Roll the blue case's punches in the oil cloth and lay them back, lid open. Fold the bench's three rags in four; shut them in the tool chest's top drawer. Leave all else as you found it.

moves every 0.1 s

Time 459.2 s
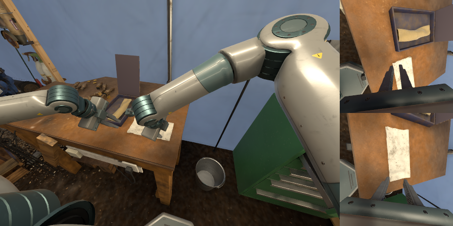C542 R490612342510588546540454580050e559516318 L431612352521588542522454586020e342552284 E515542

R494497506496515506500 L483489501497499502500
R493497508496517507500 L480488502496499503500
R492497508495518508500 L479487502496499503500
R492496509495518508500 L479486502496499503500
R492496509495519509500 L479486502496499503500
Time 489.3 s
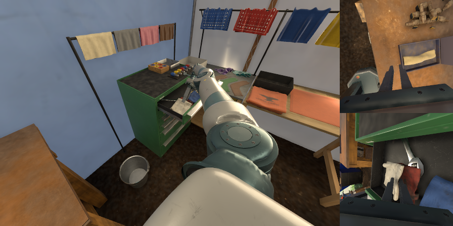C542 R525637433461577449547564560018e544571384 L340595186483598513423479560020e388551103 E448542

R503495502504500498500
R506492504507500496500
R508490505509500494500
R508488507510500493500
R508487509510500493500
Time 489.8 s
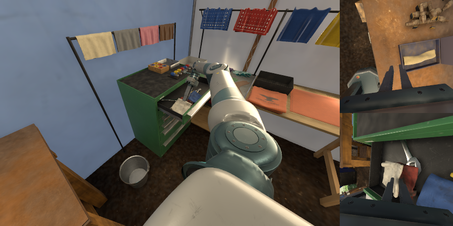C542 R527635435466583455550556566018e558560383 L340595185483598513423479560020e388551104 E448542

R508485509510500493500
R509483508510500493500
R508478505511500492500
R508474502512500491500
R507470498512500491500
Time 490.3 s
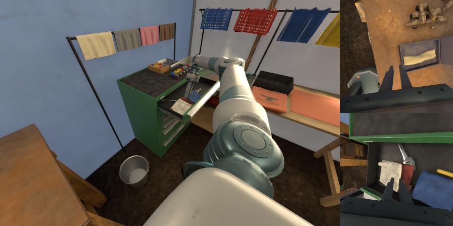C542 R530628438475591467555541572018e570552380 L339595186483598513423479560020e388551103 E448542

R506468496513500491500
R506467491513500491500
R506466487513500490500
R507465482513500490500
R508466479513500491500
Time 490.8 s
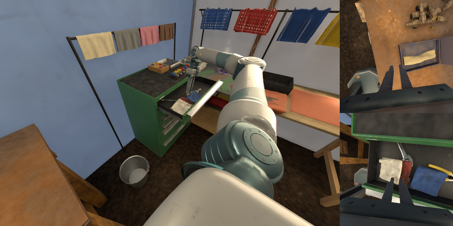C542 R532616435487598484559521578018e584550373 L339595186483598513423479560020e388551104 E448542

R507470480511500492500
R506476484508501494500
R504484489505500496500
hold
R501496497501500499500
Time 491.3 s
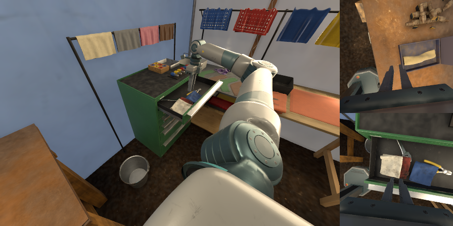C542 R534608430495600495561507579018e591552369 L339595186483598513422479560020e388551104 E448542

hold
hold
hold
R506500497502500502500
R512502494504500504500
R522505489508500507500
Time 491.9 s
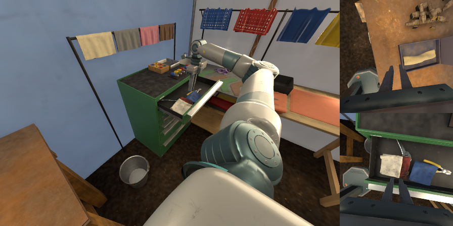C542 R535607429495600496561507579018e594553367 L339595186483598513422479560020e388551104 E448542

R529507486511501509500
R534508483513501511500e549536454
R536508483513501512500
R536509483513500513500
R535511484513500513500
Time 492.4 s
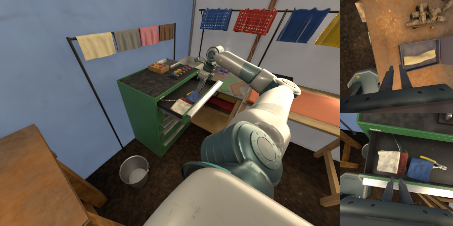C542 R547611424480597512561502579018e611566351 L339595186483598513423479560020e388551104 E448542

R535514485513501514500
R534517486513501515500e530544441
R533520488513500515500e525547439
R531521490513500516500e518548441
R527523491512500515500e512545446
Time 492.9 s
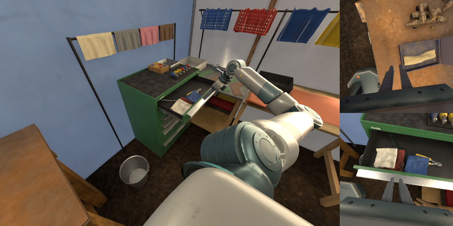C542 R559617420464589527561500579018e623582328 L339595186483598513422479560020e388551104 E448542

R523525493510500513500e507541453
R516526495508500510500e502534464
R510527497506500507500e499528474
R503526499504500505500e497522483
R500525501503500504500
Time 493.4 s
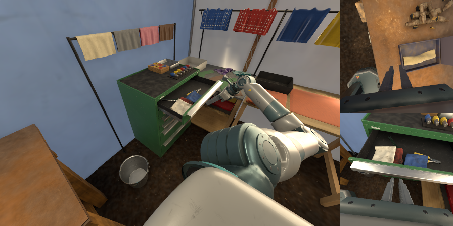C542 R566628418451579537561500579018e624595315 L339595186483598513423479560020e387551104 E448542

R496520503
R494513505
R493508505
R494503505
hold
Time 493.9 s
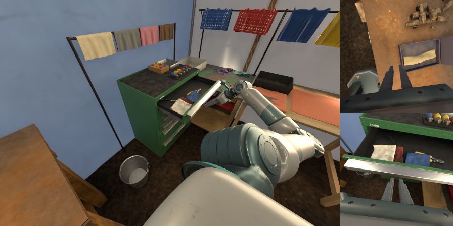C542 R564633419449577539561500580018e623598314 L339595186483598513423479560020e387551104 E448542

hold
R499499500
hold
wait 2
R499499501
R498499502
